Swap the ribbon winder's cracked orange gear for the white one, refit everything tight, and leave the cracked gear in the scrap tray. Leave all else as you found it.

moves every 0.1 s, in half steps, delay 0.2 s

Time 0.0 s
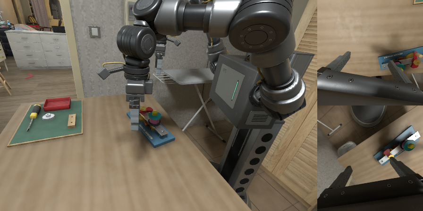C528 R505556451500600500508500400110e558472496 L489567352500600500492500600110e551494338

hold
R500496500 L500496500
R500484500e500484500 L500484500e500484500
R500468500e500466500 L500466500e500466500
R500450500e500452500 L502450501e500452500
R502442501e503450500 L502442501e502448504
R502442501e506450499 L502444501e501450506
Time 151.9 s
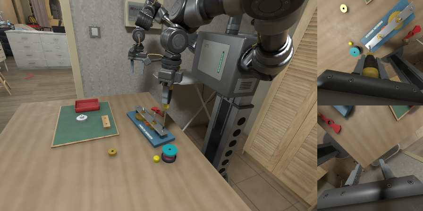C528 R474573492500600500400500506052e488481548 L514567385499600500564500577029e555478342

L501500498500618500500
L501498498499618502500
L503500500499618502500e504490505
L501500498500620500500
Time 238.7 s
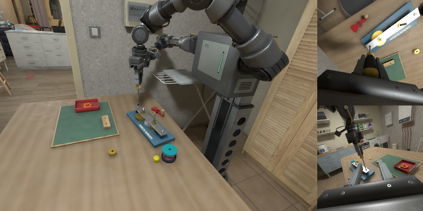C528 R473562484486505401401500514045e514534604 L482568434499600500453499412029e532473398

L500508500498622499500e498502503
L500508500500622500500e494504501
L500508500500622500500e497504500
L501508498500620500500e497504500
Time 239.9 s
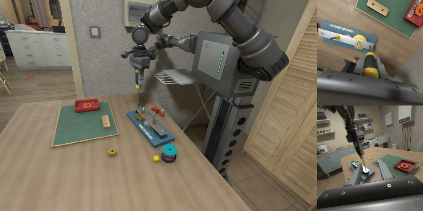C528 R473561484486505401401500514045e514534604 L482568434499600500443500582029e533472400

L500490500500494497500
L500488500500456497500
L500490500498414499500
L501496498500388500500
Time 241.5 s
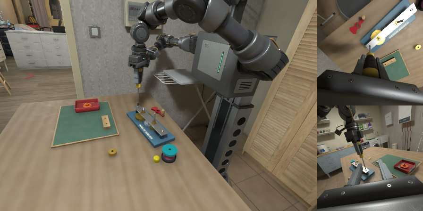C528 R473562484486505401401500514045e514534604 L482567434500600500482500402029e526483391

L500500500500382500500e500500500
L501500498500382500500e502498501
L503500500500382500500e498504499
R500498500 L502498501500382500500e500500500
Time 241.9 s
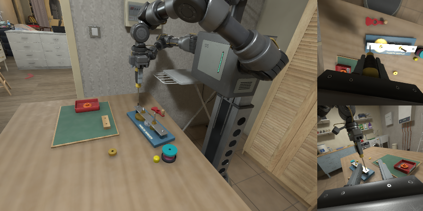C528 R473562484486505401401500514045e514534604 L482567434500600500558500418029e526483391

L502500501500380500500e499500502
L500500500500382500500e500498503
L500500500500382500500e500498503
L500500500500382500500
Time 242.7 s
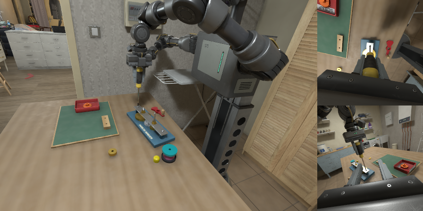C528 R473561484486505401401500514045e514534604 L482567434500600500582500557029e525486391

L503508500500586500500
L501508498500614500500
L500508500500620500500e511476513
L500508500500620497500e513474516
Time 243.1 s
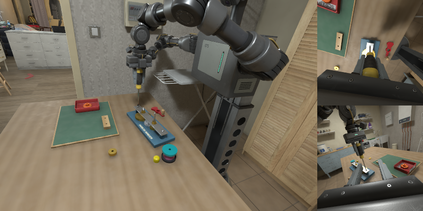C528 R473561484486505401401500514045e514534604 L482568434499600500595501531029e526484391

L500508500500622500500e513474516
L500508500500622500500
L500508500500622500500
L500508500500620500500
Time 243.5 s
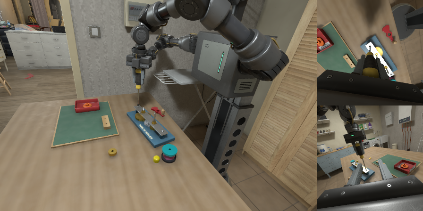C528 R473561484486505401401500514045e514534604 L482568434500600500589500454029e528479394

L500508500500620500500
L500508500500622500500
L500508500501622498500
L500508500501622498500e505492511
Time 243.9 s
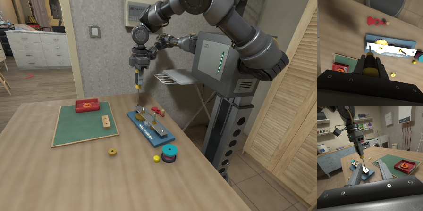C528 R473561484486505401401500514045e514534604 L482568434499600500529500404029e531475397

L500508500501620498500e499500504
L500508500500620500500e497506498
L500508500500622500500e497504500
L500508500500620500500e497504500
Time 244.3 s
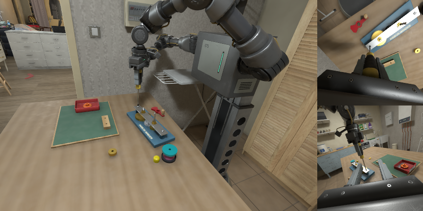C528 R473561484486505401401500514045e514534604 L482568434500600500452500412029e531473398

L500508500501622498500e495506497
L500508500501620498500e496504499
L503508500501620498500e497504500
L503508500500622500500e499502502
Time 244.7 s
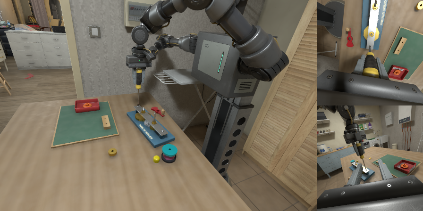C528 R473561484486505401401500514045e514534604 L482568434500600500404500473029e531473398

L503508500500622500500e497504500
L500508500498622499500e500500507
L500508500500616497500e505494513
L501508498500578497500
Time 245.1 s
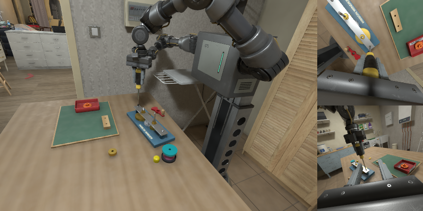C528 R473561484486505401401500514045e514534604 L482568434499600500413499550029e532473399

L503508500500536500500
hold
L501508498
hold
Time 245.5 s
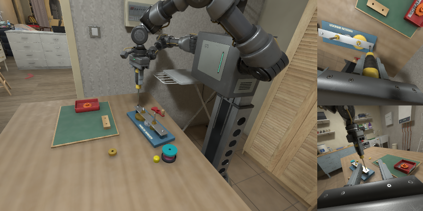C528 R473561484486505401401500514045e514534604 L482568434499600500443500582029e533472400

L501502498
L500494500
L500488500500478497500
L500488500501434498500
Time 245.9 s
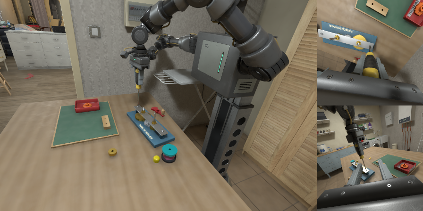C528 R473561484486505401401500514045e514534604 L482568434499600500443500582029e533471400

L503494500500400500500
L501500498500384500500
L500500497500382500500
L498500499500380500500
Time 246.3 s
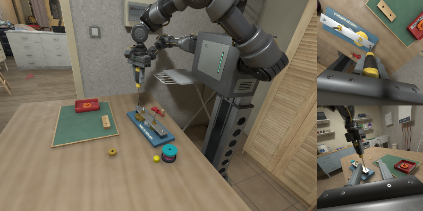C528 R473561484486505401401500514045e514534604 L482567434500600500412500548029e531474397

L500500500500382500500
L502500501500382500500
L501498498500384500500
L501500498498382499500
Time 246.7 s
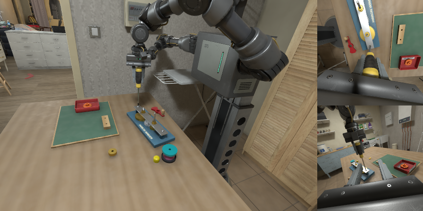C528 R473561484486505401401500514045e514534604 L482567434500600500404500471029e528479394

L501500498498380499500
L500500500500382500500e494510498
L500500500499384502500e500502497
L503500500500382500500e502494501
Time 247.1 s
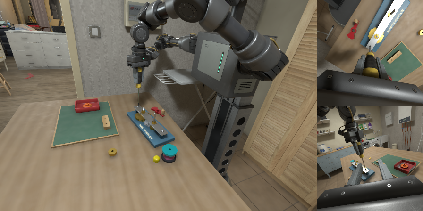C528 R473561484486505401401500514045e514534604 L482567434500600500454500411029e526483391

L503500500500382500500
L501498498500382500500e500498500
L500500500500380500500e500498503
L500498500500380500500e502496504
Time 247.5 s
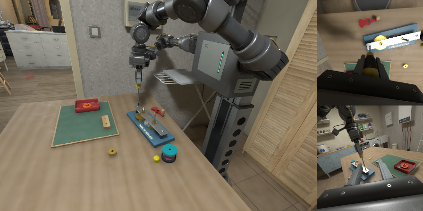C528 R473561484486505401401500514045e514534604 L482567434500600500530500405029e526483391

L503498502500382500500e502498501
L502498501500382500500e500500500
L500500500500382500500e500496503
L500500500500382500500
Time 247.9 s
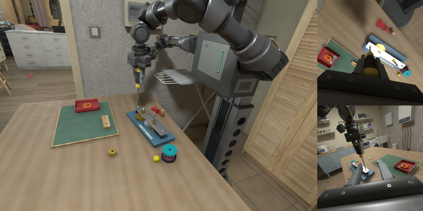C528 R473561484486505401401500514045e514534604 L482567434500600500590500456029e526483391

L500500500500380500500e500500500
L502500501500380500500
L501504498500404500500
L502514501500448500500
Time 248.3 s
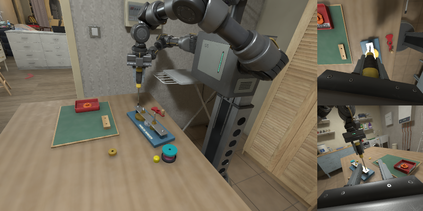C528 R473562484486505401401500514045e514534604 L482567434500600500594500533029e526483391

L501518498501506498500
L501512498500564500500
L501508498500602500500
L500508500500618500500
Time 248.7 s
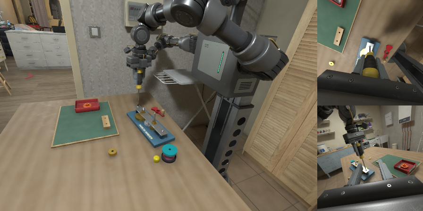C528 R473561484486505401401500514045e514534604 L482569434500600500584500555029e525485391

L498508499500620497500
L500508500500622500500e513474516
L500508500500622500500
L500508500500620500500
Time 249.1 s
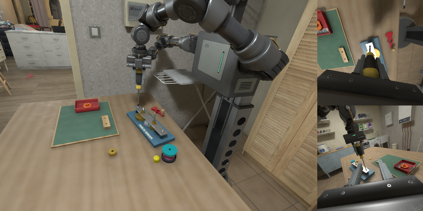C528 R473561484486505401401500514045e514534604 L482569434500600500598500482029e527481393

L500508500501620498500
L500508500501622498500
L500508500500624500500
L502508501500622500500
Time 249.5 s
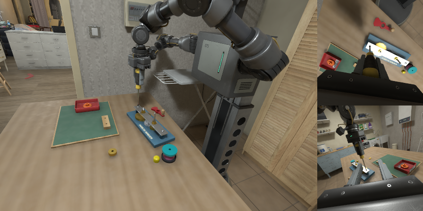C528 R473561484486505401401500514045e514534604 L482569434500600500556500417029e530476396

L502508501501620498500e506490512
L500508500501620498500e500500503
L500508500501620498500e497504500
L500508500501620498500e497504500
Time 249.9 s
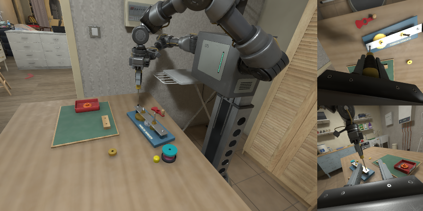C528 R473561484486505401401500514045e514534604 L482569434499600499480499402029e531473398

L502508501501622498500e497504500
L502508501501622498500e496506499
L502508501501622498500e497504500
L502508501501622498500e496504499
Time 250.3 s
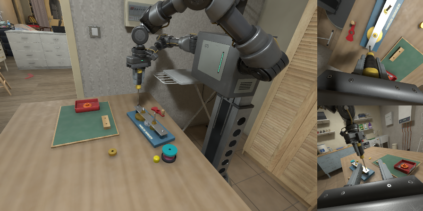C528 R473561484486505401401500514045e514534604 L482569434499600500416499446029e531473399

L502508501501620498500e496504499
L502508501500622497500e495508497
L502508501500622497500e499504502
L503508500501620498500
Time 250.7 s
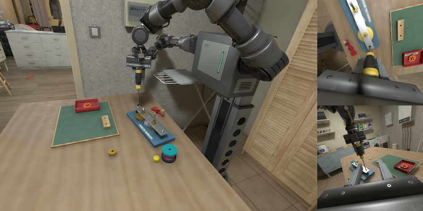C528 R473561484486505401401500514045e514534604 L482569434499600500403499523029e531473399

L503508500501596498500
L503508500501556498500
hold
L501508498500504497500
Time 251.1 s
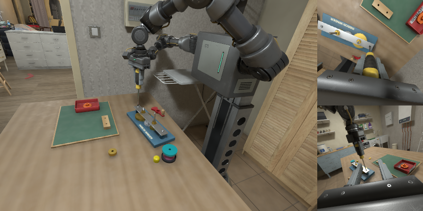C528 R473561484486505401401500514045e514534604 L482569434499600500440499580029e533472400

hold
L503506500
L503498500
L503490500501494498500
